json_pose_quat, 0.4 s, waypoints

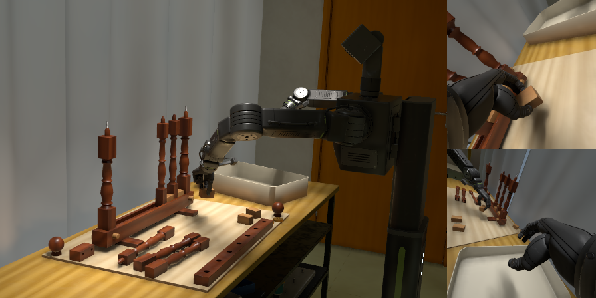R 493 -359 274, -1 40 -92, 77 59 25, 45, tips 13 11 105, 20 68 106, 5 68 106, -8 34 56, -18 33 50. L 576 108 113, 3 -11 -99, -73 67 -10, 26, tips 13 -19 104, 20 -57 105, 5 -57 105, -9 -34 48, -18 -34 43. Base. Camera -299 1967 658, 39 -90 -19, -91 -41 4
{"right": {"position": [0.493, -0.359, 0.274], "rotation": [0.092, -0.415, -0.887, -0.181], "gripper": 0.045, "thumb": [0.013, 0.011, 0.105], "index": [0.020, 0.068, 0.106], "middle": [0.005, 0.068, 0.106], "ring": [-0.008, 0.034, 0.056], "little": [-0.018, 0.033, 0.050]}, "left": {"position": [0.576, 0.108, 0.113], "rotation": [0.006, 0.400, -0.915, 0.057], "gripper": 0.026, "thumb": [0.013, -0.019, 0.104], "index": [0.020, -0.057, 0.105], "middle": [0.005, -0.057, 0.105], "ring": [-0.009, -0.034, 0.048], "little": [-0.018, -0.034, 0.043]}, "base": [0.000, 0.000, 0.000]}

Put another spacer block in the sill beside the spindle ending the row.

{"right": {"position": [0.493, -0.358, 0.274], "ring": [-0.008, 0.034, 0.055]}, "left": {"position": [0.632, 0.210, 0.118], "rotation": [-0.016, 0.614, -0.786, 0.068], "gripper": 0.011, "thumb": [0.014, -0.030, 0.101], "index": [0.019, -0.051, 0.104], "middle": [0.005, -0.052, 0.103], "ring": [-0.009, -0.035, 0.047], "little": [-0.018, -0.035, 0.042]}}
